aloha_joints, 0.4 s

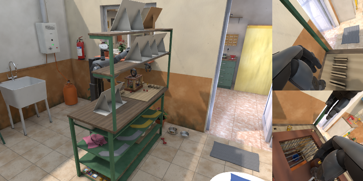R joints 68 16 -56 111 41 -93 59, 472 170 1122, 0 2 -100, 84 54 1, 17, tips 17 31 123, 25 65 125, 6 64 123, -14 43 56. L joints 123 77 -120 87 -94 71 -105, 627 328 1176, 1 0 -100, -71 -70 0, 29, tips 17 -24 123, 26 -70 124, 6 -69 125, -13 -40 66. Torso joints 709. Base. Camera 1816 -1952 1857, -49 80 -36, 85 52 0
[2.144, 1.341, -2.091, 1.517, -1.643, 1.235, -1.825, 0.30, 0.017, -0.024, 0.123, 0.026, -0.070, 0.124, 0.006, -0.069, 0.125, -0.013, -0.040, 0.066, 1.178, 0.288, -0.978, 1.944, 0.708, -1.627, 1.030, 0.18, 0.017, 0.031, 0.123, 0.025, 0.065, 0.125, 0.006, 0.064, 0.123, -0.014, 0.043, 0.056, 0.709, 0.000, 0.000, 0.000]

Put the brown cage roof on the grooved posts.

[2.145, 1.341, -2.090, 1.517, -1.643, 1.235, -1.825, 0.30, 0.017, -0.024, 0.123, 0.026, -0.070, 0.124, 0.006, -0.070, 0.125, -0.013, -0.040, 0.067, 1.179, 0.287, -0.978, 1.946, 0.708, -1.630, 1.031, 0.19, 0.017, 0.030, 0.123, 0.025, 0.066, 0.125, 0.006, 0.065, 0.123, -0.013, 0.043, 0.056, 0.709, 0.000, 0.000, 0.000]
